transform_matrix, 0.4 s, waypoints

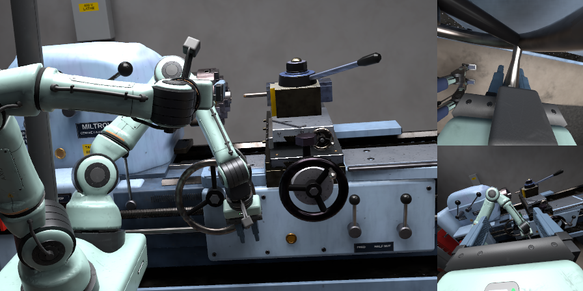R 291 -68 1308, 3 100 -7, 99 -4 -10, 94. L 348 277 830, 10 35 -93, 99 0 10, 28. Camera 452 -1194 1510, -11 96 -27, 99 8 -9
right matrix: 0.099 0.995 0.033 0.291 0.065 -0.039 0.997 -0.068 0.993 -0.096 -0.069 1.308; gripper: 0.094
left matrix: -0.035 0.995 0.096 0.348 0.938 -0.001 0.346 0.277 0.344 0.102 -0.933 0.830; gripper: 0.028

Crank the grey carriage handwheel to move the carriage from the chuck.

right matrix: 0.097 0.995 0.032 0.289 0.065 -0.038 0.997 -0.067 0.993 -0.094 -0.068 1.309
left matrix: 0.003 1.000 -0.009 0.277 0.939 0.000 0.344 0.279 0.344 -0.009 -0.939 0.778; gripper: 0.024
